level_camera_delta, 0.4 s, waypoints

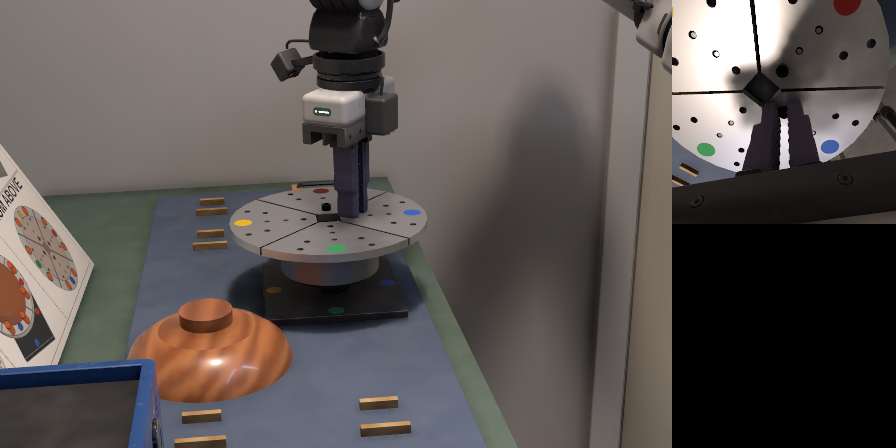R 7 337 969, 0 100 -1, 47 1 88, 9. Camera 446, -1 35 94, 100 3 0

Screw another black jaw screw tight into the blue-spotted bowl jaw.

R500499501500609500491
